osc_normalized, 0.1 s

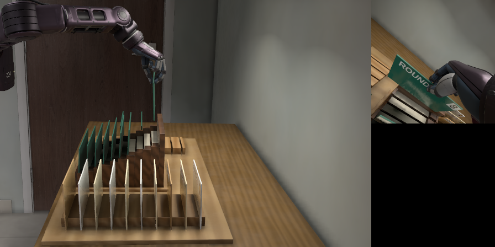R 601 -236 293, 7 -1 -100, 100 -2 7, 0, tips 12 34 104, 19 45 105, 5 45 105, -9 35 48, -18 34 43. Base. Camera 567 -1555 521, 10 96 -26, 100 -9 4

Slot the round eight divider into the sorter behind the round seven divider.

[-0.079, -0.089, -0.059, 0.000, 0.000, 0.000, 0.99, 0.000, 0.000, 0.000, 0.000, 0.000, 0.000, 0.000, 0.000, 0.000, 0.000, 0.000, 0.000, 0.000, 0.000, 0.000, 0.000, 0.000, 0.000]
